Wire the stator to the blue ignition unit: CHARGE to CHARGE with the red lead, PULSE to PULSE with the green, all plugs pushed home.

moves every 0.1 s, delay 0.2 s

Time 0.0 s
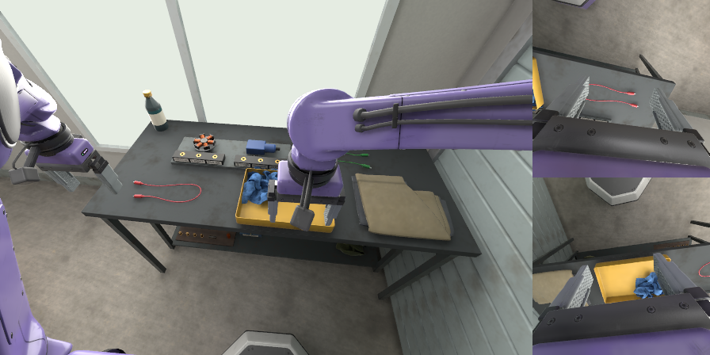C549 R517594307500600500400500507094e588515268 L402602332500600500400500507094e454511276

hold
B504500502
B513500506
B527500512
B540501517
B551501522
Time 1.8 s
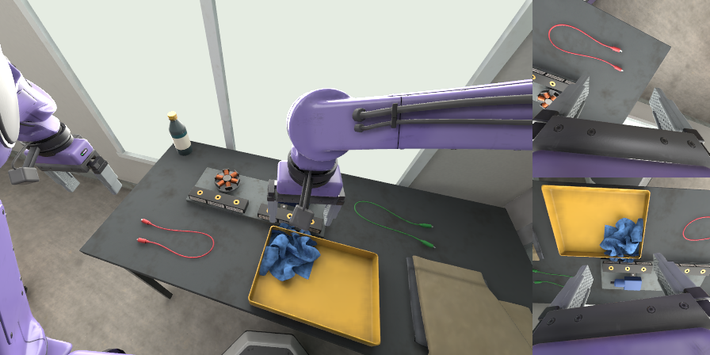C549 R517594307500600500400500507094e588515267 L401602331500600500400500507094e454511275

hold
hold
hold
Le492496496
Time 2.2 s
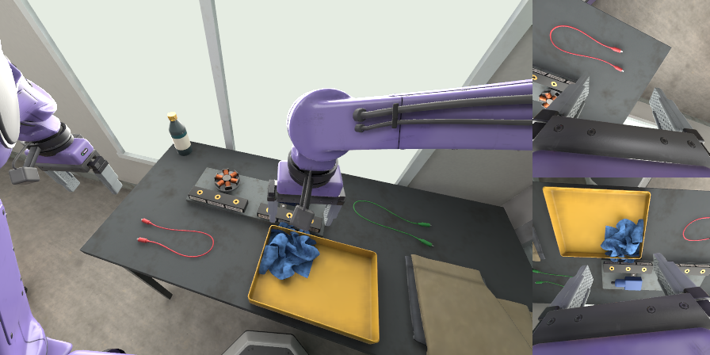C549 R517594307500600500400500507094e588515268 L402602332500600500400500507094e454511276

Le486493492
L500501500499503500460e483493492
L501505500496509501460e486497499
L503510500492515501460e492502507
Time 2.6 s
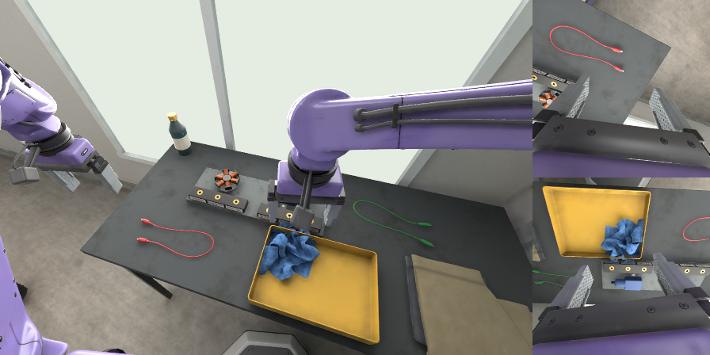C549 R517594307500600500400500507094e588515268 L402602332500600500400500507094e452510275

L505515500490520502464
L506519500489522503500
L507521501489523503500
L506522501490522504500
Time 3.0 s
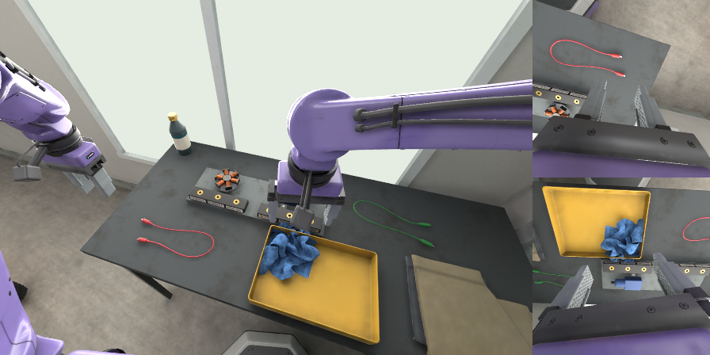C549 R517594307500600500400500507094e588515268 L403605332498600492403500524031e448510276

L507522502490522504500
L506522501490522505500
L506521502490523506500
L505521502491523507500
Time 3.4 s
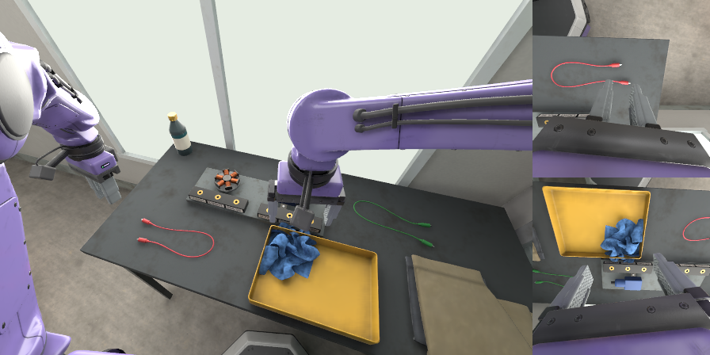C549 R517594307500600500400500507094e588515268 L405612332491598482412500547028e449514282

L505521502492522507500
L505521502492522507500e509511510
L505521502492522508500e505509509
L504521503493522509500e503508508
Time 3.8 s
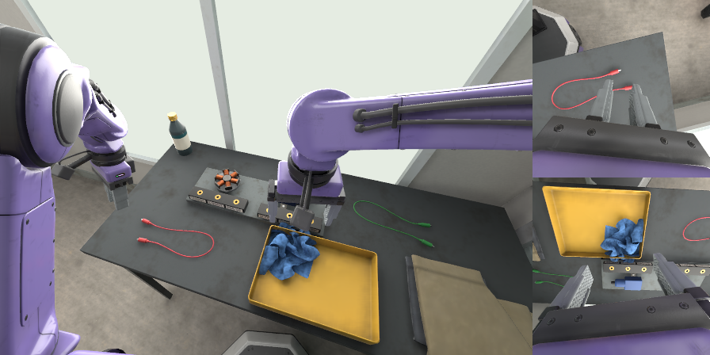C549 R517594307500600500400500507094e588515268 L406620333476594475428500570028e454519287

L504521504494522509500e504508507
L504521504494522509500e504508507
L504521504495523510500e502508507
L503521505495523510500e501508508
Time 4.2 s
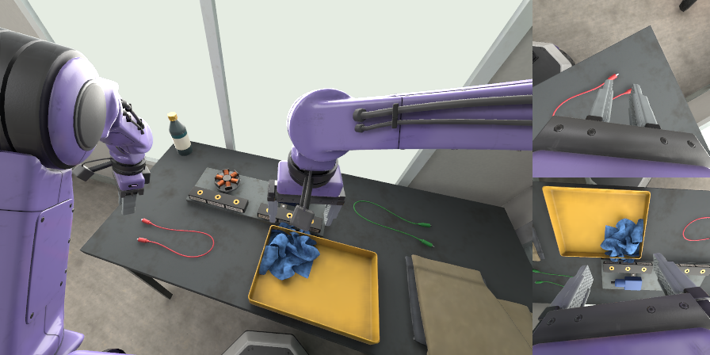C549 R517594307500600500400500507094e588515268 L408626333463590475445500584028e455521289

L503521505496523510500e502508508
L503521506497522510500e504510509
L503521506498522511500e506511508
L502521507498522511500e507513509
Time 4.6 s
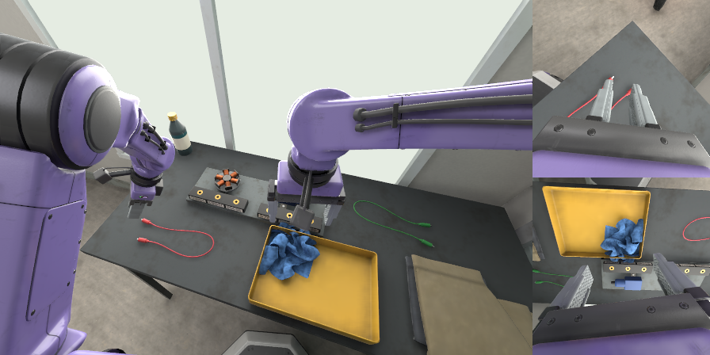C549 R517594307500600500400500507094e588515268 L409633335448583482468501595028e455524292

L501521507498523511500e509514509
L500521507499523511500e511515509
L499521508500523511500e513517509
L498521507501523511500e515519509
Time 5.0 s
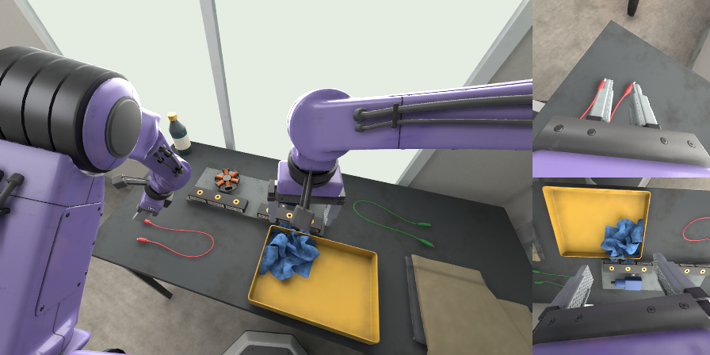C549 R517594307500600500400500507094e588515268 L409640337435576495493500600028e457527295

L496519508502523511500e516520508
L496516507502523511500e516519507
L496512507503523510500e515517505
L497508506503520509500e511513504
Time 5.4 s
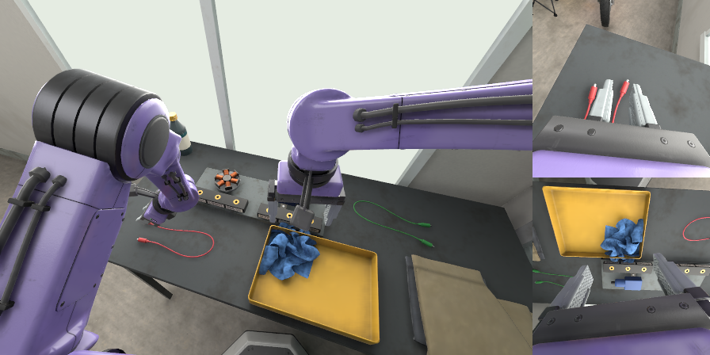C549 R517594307500600500400500507094e588515268 L408647340426566516521500598028e463535298

L499505504502514506500
L500502502501507503500
hold
hold
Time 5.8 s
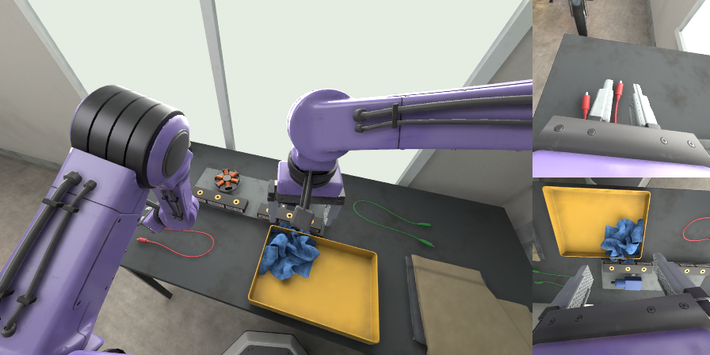C549 R517594307500600500400500507094e588515268 L407649341425559530538500593028e466538299

hold
L494504502e490501505
L489509504e480506511
L486515505e472509515
L487519505501500500500e471513516
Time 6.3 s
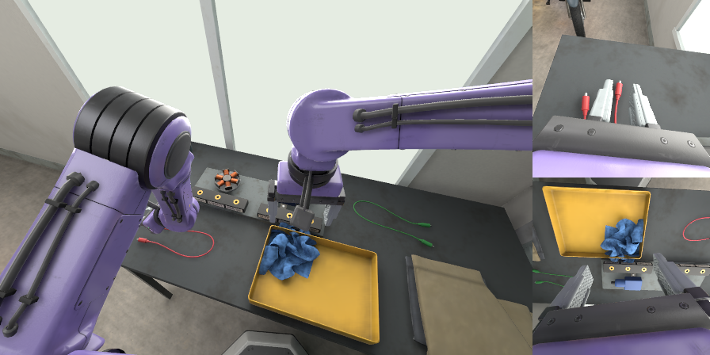C549 R517594307500600500400500507094e588515268 L406650342425559531538500592028e463539301

L490518503e479513513
L494514502e488512509
L498508501e495508505
hold
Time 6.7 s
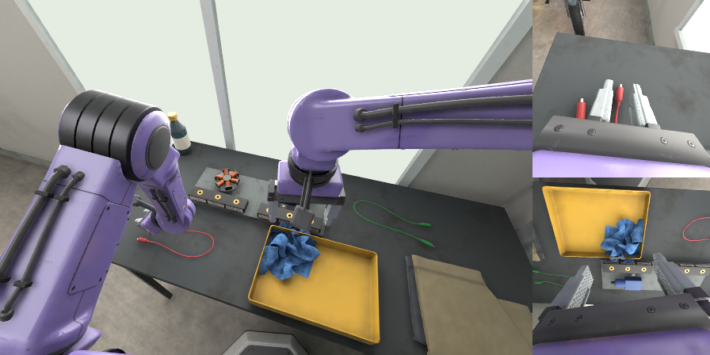C549 R517594307500600500400500507094e588515268 L403655343425559531538500592028e457542304

hold
hold
hold
L500502500
L500505500
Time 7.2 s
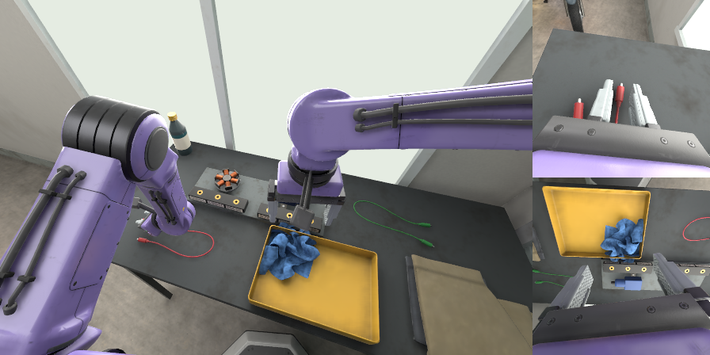C549 R517594307500600500400500507094e588515268 L402657343425559531538500592028e456544306

L500507500
L500508500
L500508499
L500507499
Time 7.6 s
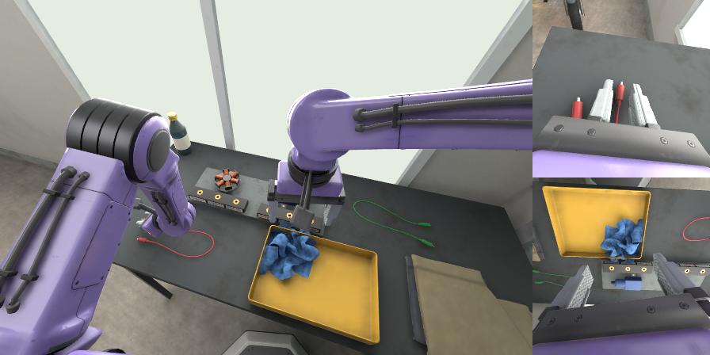C549 R517594307500600500400500507094e588515268 L402658343425559531538500592028e456545306

L500500500
hold
hold
hold
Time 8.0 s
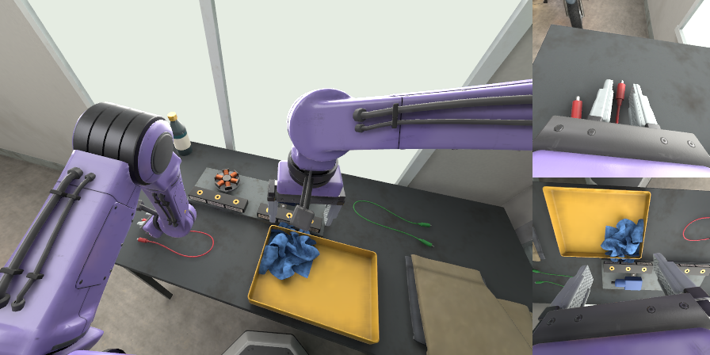C549 R517594307500600500400500507094e588515268 L402659343425558531538500592028e456546307

hold
hold
L500500500500500500472
hold
hold
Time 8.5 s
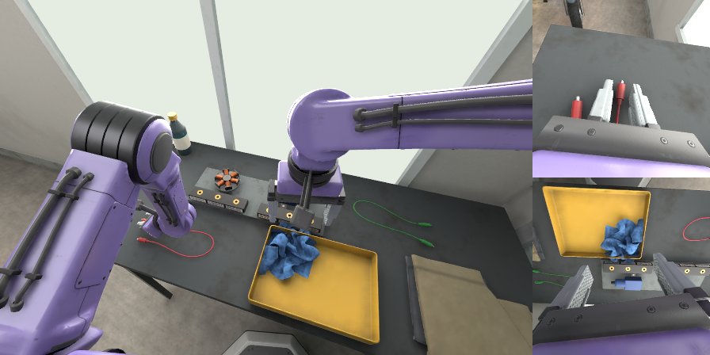C549 R517594307500600500400500507094e588515268 L402659343425559531538500592028e456546307

hold
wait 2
L501495500
L501489500499500499500
L503482500497496494500
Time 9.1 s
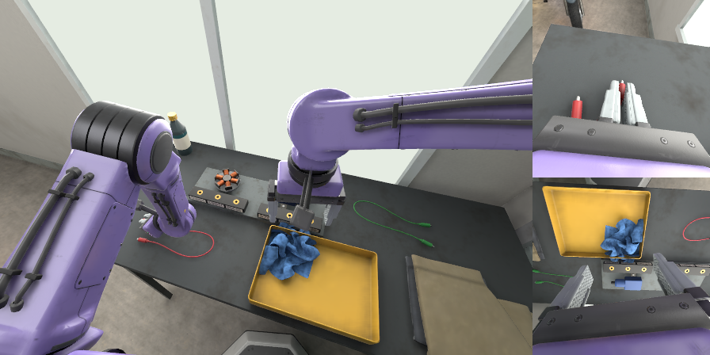C549 R517594307500600500400500507094e588515268 L402659343425559531538500592011e456546307

L504478499495493488500
L506476500494489483500
L508476500494488480500
L510476502494488479500
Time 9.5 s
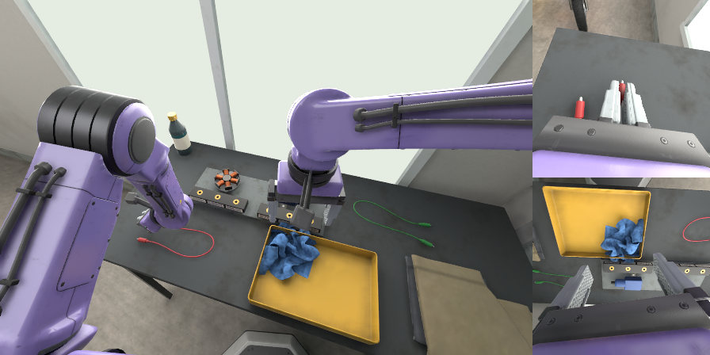C549 R517594307500600500400500507094e588515268 L403654343428565526534500594011e453540304

L513477503495488479500
L515478504496488479500
L517479505496488479500
L520480507497488478500
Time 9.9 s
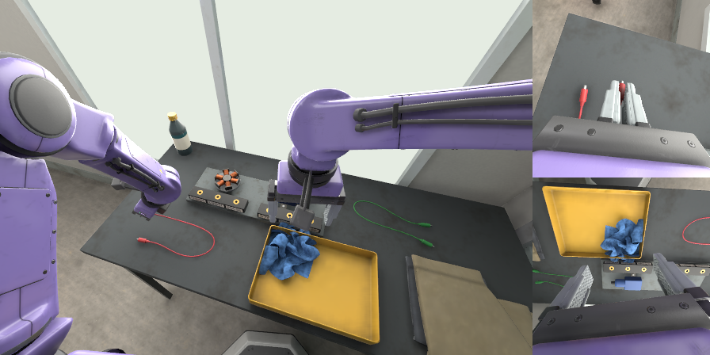C549 R517594307500600500400500507094e588515268 L407646344443581512521500598011e437528298

L522481509497489478500
L524483510498489478500e457503486
L525485511499488478500
L526487513500488478500
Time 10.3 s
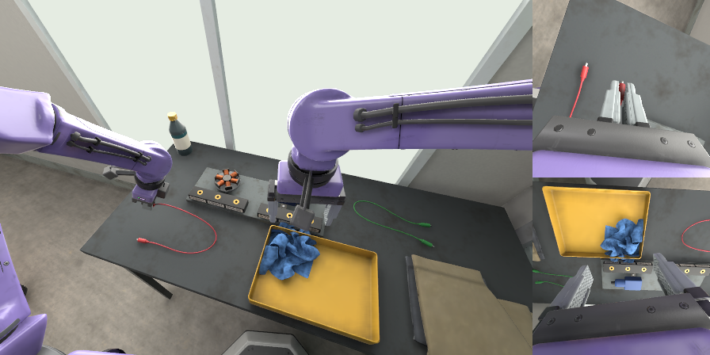C549 R517594307500600500400500507094e588515268 L413639346463593503508500600011e422524292

L528490514501488478500
L529493515501488478500
L530495515502488479500
L530497516503488479500
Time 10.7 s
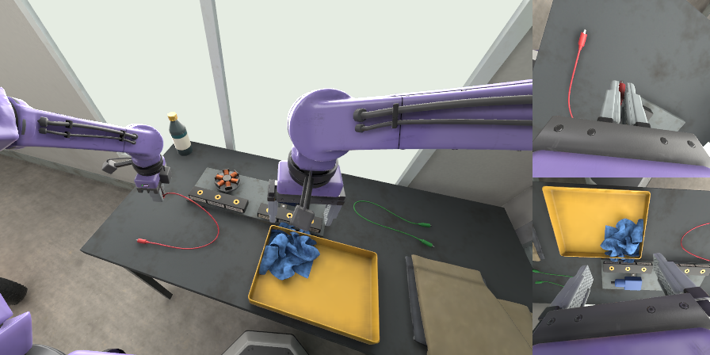C549 R517594307500600500400500507094e588515268 L422635350486599499494500600011e410527289

L530500517504488479500
L529503517504488478500
L528505518505488478500
L527509518506488479500
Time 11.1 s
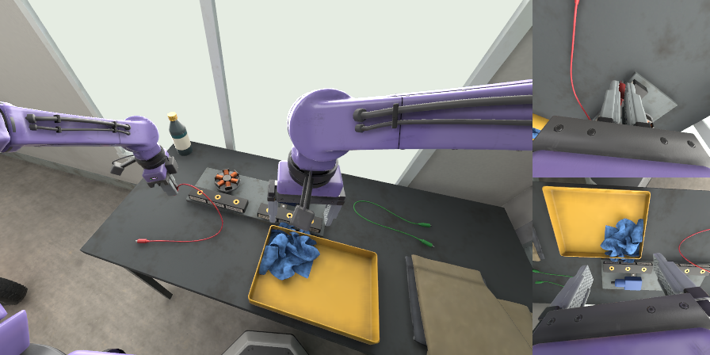C549 R517594307500600500400500507094e588515268 L433635356512599503479500598011e403533289

L524512518507488479500
L519514517507488480500
L515515516508488480500
L510513513509488480500
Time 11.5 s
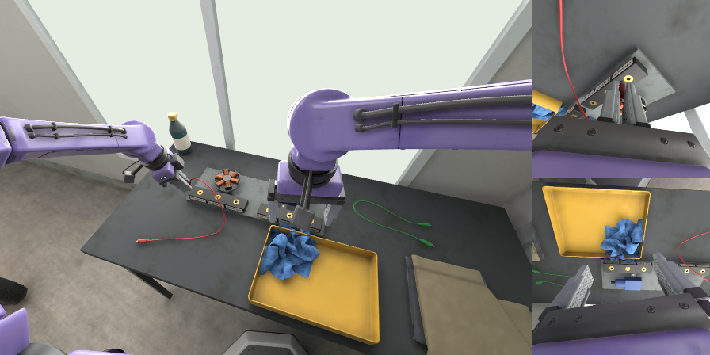C549 R517594307500600500400500507094e588515268 L440638361532594511468500595011e398538290

L506510510509489481500
L503506506507492486500
hold
hold
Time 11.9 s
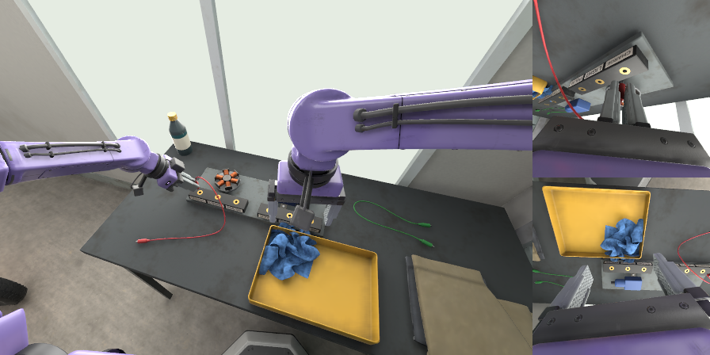C549 R517594307500600500400500507094e588515268 L443642365550583525455500589011e388550287

hold
hold
hold
L499505500
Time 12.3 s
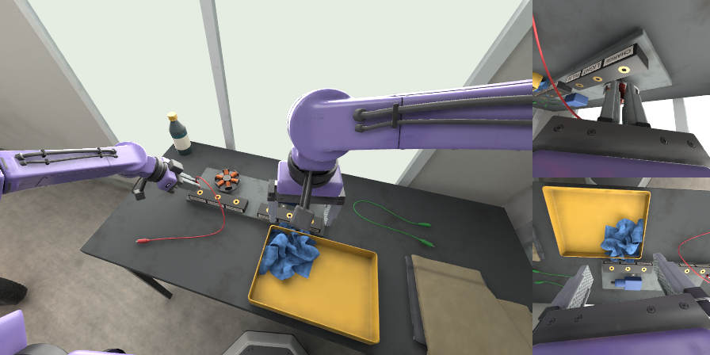C549 R517594307500600500400500507094e588515268 L443642366552581527454500589011e387551286

L499510500
L499513500
L500513500
L500512500
L500510500
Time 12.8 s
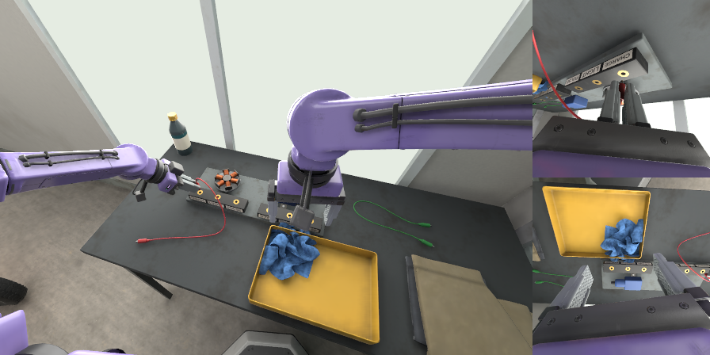C549 R517594307500600500400500507094e588515268 L443645366552581527454500589011e387553287

L500509500
L500510500
L500512500
L500515500
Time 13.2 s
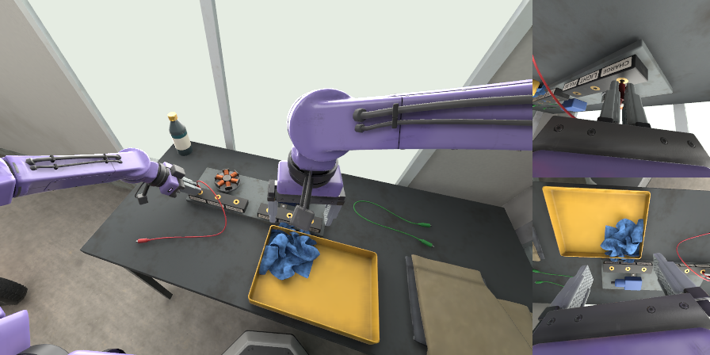C549 R517594307500600500400500507094e588515268 L443647366552581528454500589011e387555288

L500518500
L500519500
L500519500
hold
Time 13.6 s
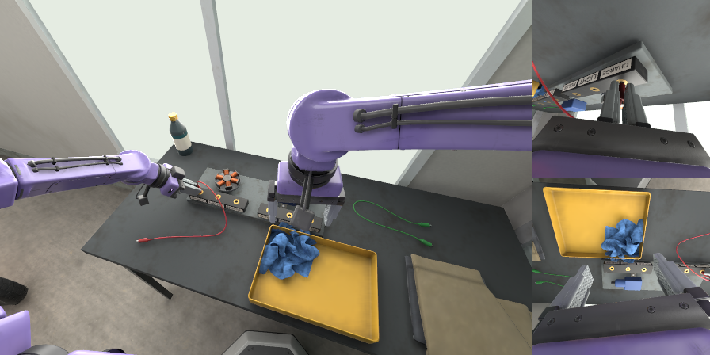C549 R517594307500600500400500507094e588515269 L443648367553580528454499589011e387556289

hold
hold
L501507500
L501500500
L501499500
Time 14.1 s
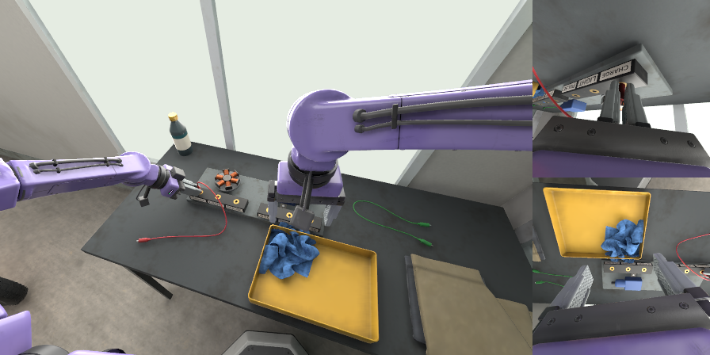C549 R517594308500600500400500507094e587515269 L443649367553580529454499589011e386557290

hold
hold
hold
hold
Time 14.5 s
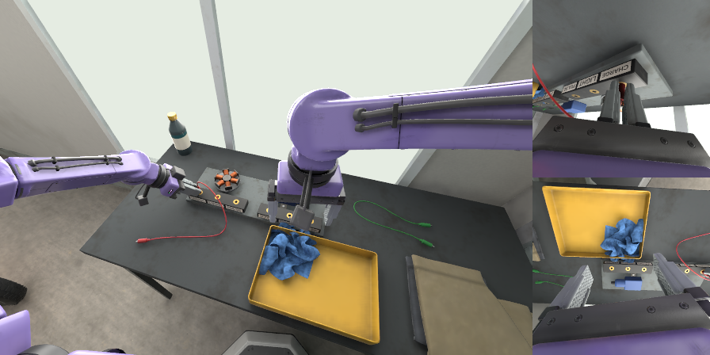C549 R517594307500600500400500507094e588515268 L443649366552581527454500589011e388555288

hold
L501505500
L501510500
L500507500
L500503499
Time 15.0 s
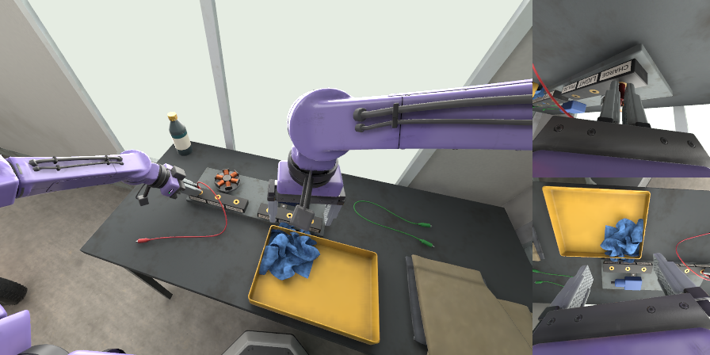C549 R517594307500600500400500507094e588515268 L443649366552581527454500589011e388556289

L500502499
L500502499499500501517
hold
hold
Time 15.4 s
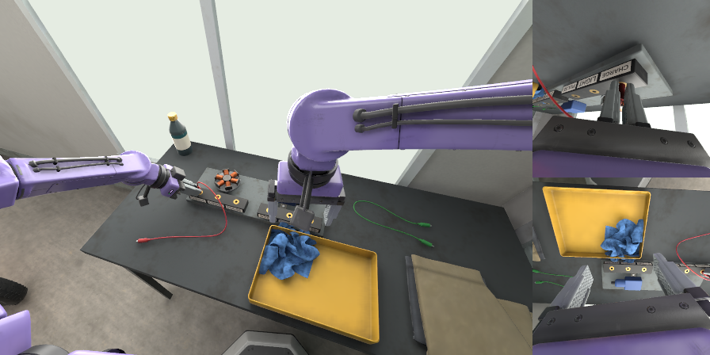C549 R517594307500600500400500507094e588515268 L443649366552581528454500589011e387556288

L500500500
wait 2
L496496498
L492492496
L487486493
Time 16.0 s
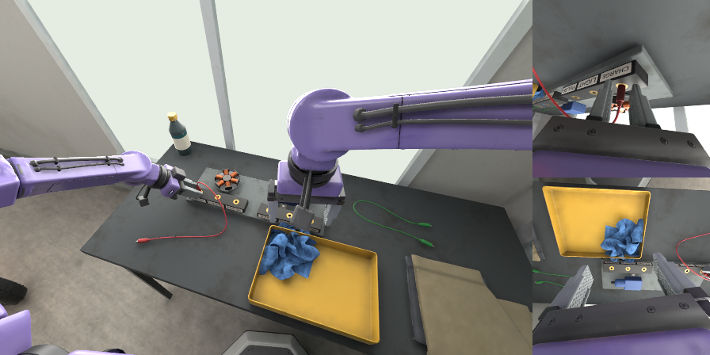C549 R517594307500600500400500507094e588515268 L443649366552581527454500589028e388555289

L484483490499500501500
L481481486496502507500
L479482484493504513500
L478482481490505519500e517463498
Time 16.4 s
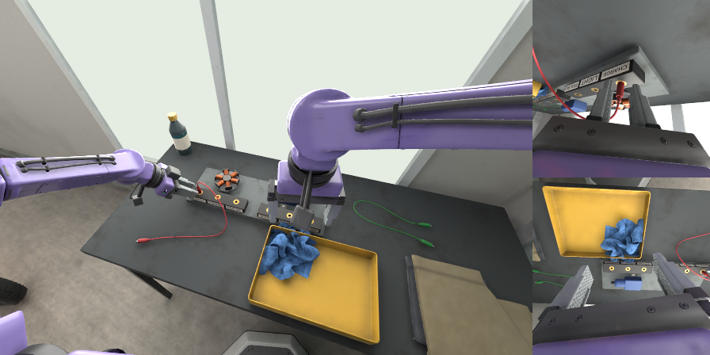C549 R517594307500600500400500507094e588515268 L440646364551581527454500589028e385553285

L478483480489506522500
L479483477489506524500
L481484475489506524500
L483485472490506525500
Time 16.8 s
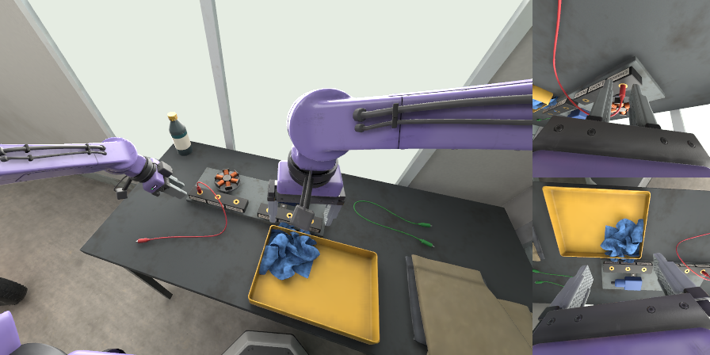C549 R517594307500600500400500507094e588515268 L433640358538591518458500591028e389543283

L484488470490506525500
L485492469490506525500
L486496468491506525500
L486502468491506525500
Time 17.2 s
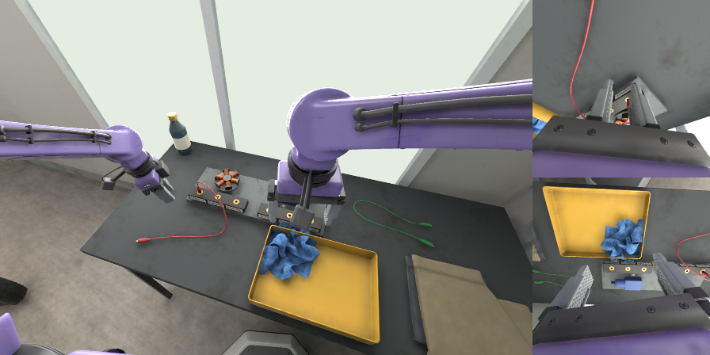C549 R517594307500600500400500507094e588515268 L427635349510599504465500594028e402527283

L486507469492506525500
L487511471492506525500
L488514473493506524500e549495517
L488516476493506524500e551501520
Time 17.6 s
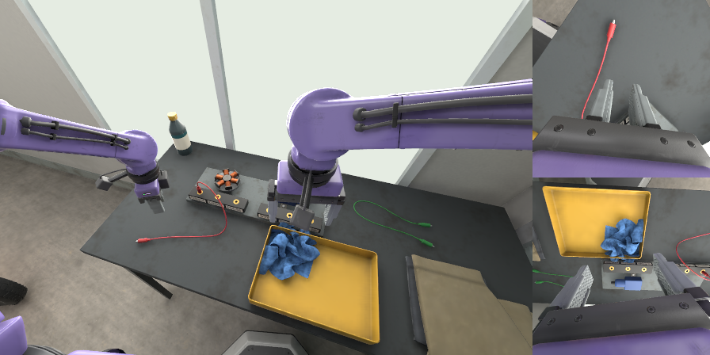C549 R517594307500600500400500507094e588515268 L422636339483598495471500596028e417521286

L487519478494506525500e553508522
L486521481494506525500e557516524
L486522485495506525500
L486521490495506525500
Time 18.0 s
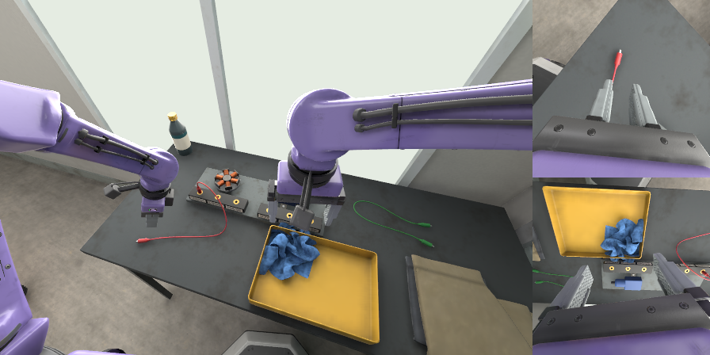C549 R517594307500600500400500507094e588515268 L418641331456589490478500598028e434522293

L487519494496506525500
L489515497496506525500
L491510499497506523500e541534514
L495505500498505517500e525524509
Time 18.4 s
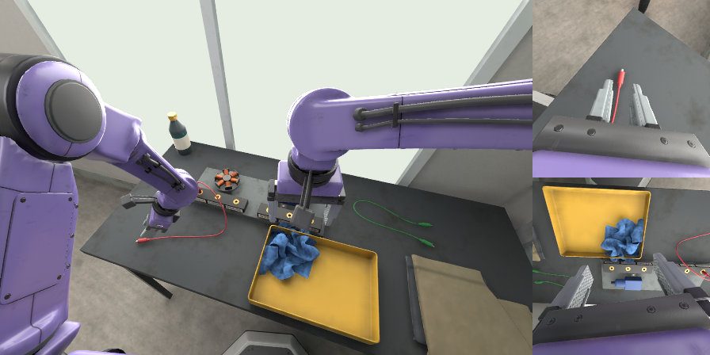C549 R517594307500600500400500507094e588515268 L414647327435575489484500599028e448529299

hold
L499501500
hold
hold
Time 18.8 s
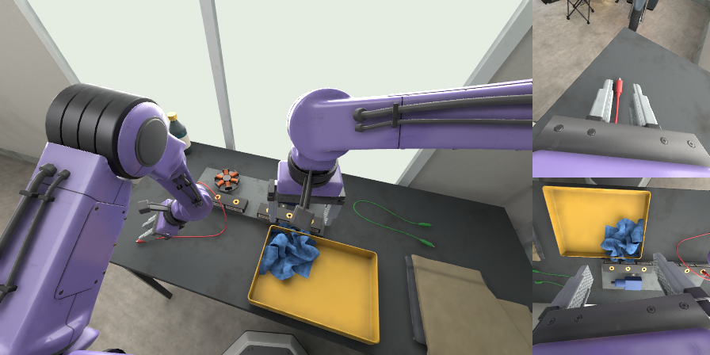C549 R517594307500600500400500507094e588515268 L412650327420560491489500599028e458539302

hold
L492507498500499500500
L485513497500497500500
L482521497
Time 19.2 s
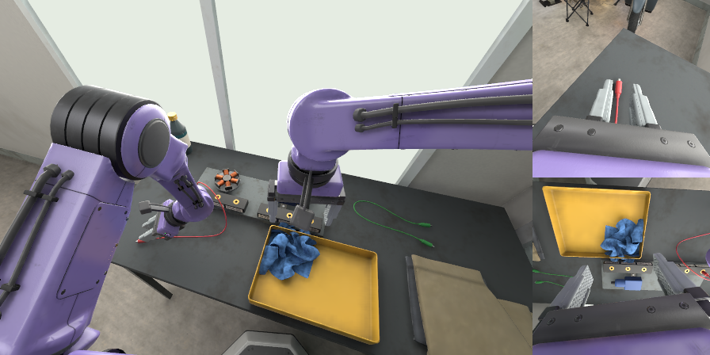C549 R517594307500600500400500507094e588515268 L411650327420559491490500599028e459539302

L484523498500497500500
L490522498500498500500
L494517499
L498510499
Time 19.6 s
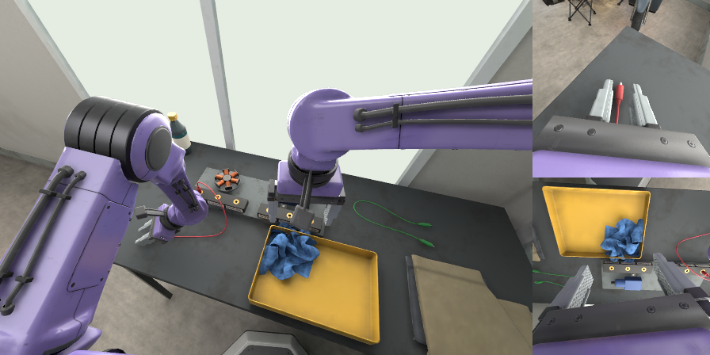C549 R517594307500600500400500507094e588515268 L406656326420559489486500599028e457544305

hold
hold
hold
L500503500500500500472
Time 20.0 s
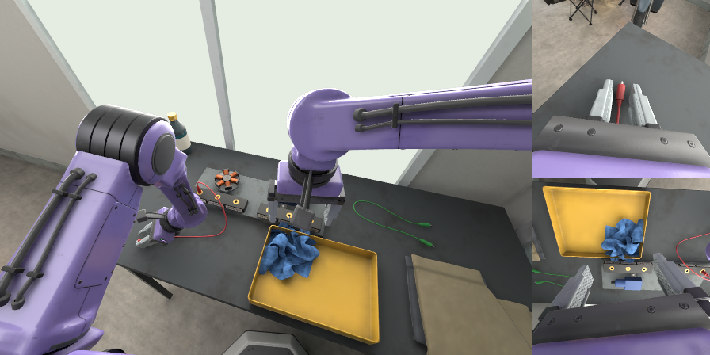C549 R517594307500600500400500507094e587515268 L405659326420558488485500599028e456548307

hold
hold
L499503501500500499500
hold
hold
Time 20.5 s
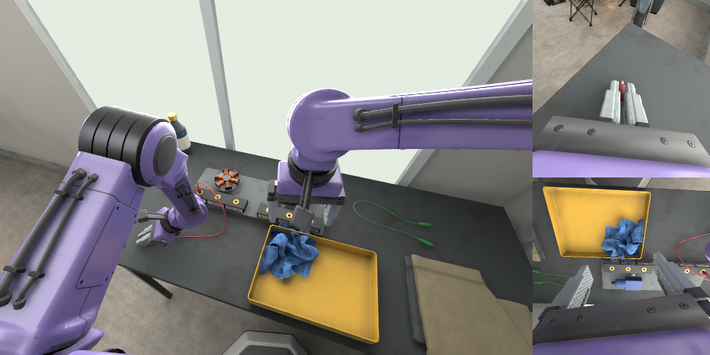C549 R517594307500600500400500507094e587515268 L405659326419558488485500599011e457548308

L503491501
L509479502500500498500
L521464504501501492500
L533456504502501485500e479443473
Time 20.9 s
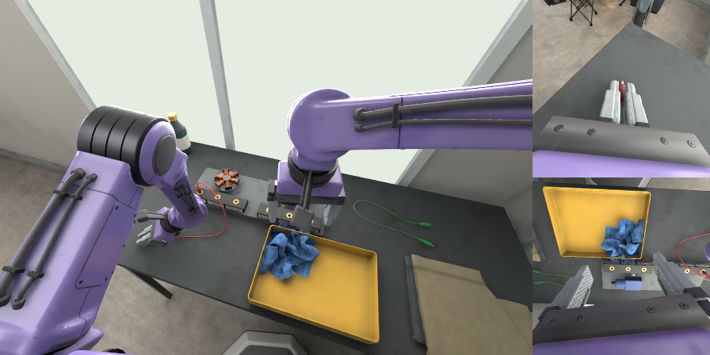C549 R517594307500600500400500507094e588515268 L406658326420559488485500599011e457545306

L546457506503502479500
L555463507503503476500
L562472509503503474500
L567478509503503474500
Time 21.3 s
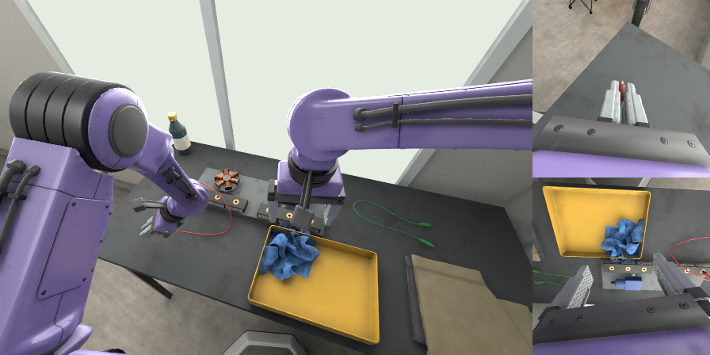C549 R517594307500600500400500507094e587515268 L414647327428569490487500599011e452532300

L571482510502503474500e470481483
L573485509502503474500e471488489
L573487510502503474500e472494494
L574489510502503473500
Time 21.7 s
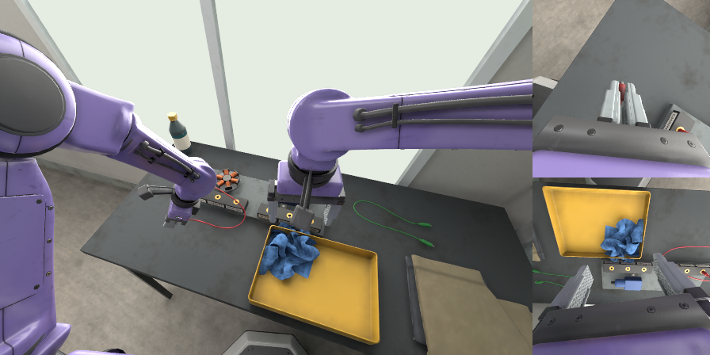C549 R517594307500600500400500507094e588515268 L438638331453588496491500600011e441520291

L575492510502503473500
L576494509502503473500
L576497509501503474500
L576499509501503474500
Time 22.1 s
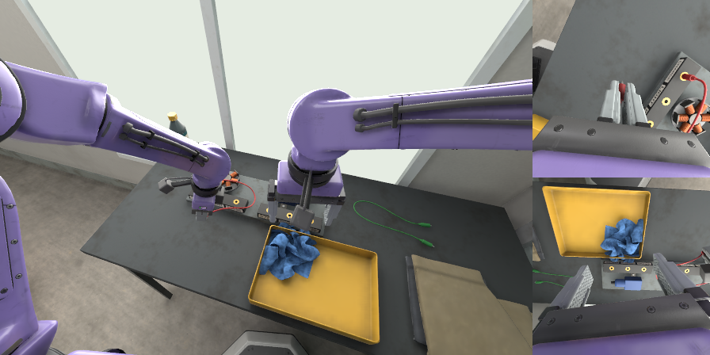C549 R517594307500600500400500507094e588515268 L462635334479598499494500600011e435520291

L576501510501503473500
L576502509501503473500
L575504510501503473500
L574505511500502473500
